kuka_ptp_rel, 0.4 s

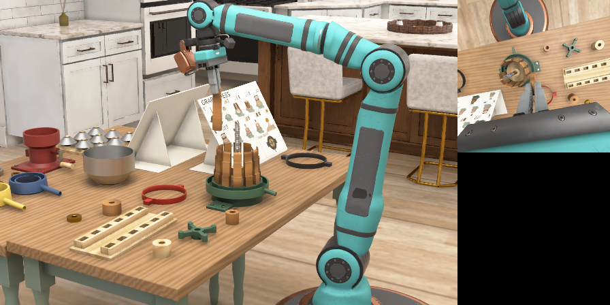R joints -1 -13 95 2 108 9, 467 11 373, -17 3 -98, 13 99 1, 6. Camera -358 1987 798, 35 -89 -28, -93 -37 0

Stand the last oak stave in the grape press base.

PTP_REL {A1 15.06, A2 -2.23, A3 0.23, A4 0.73, A5 2.05, A6 4.21}
GRIP(0.0)
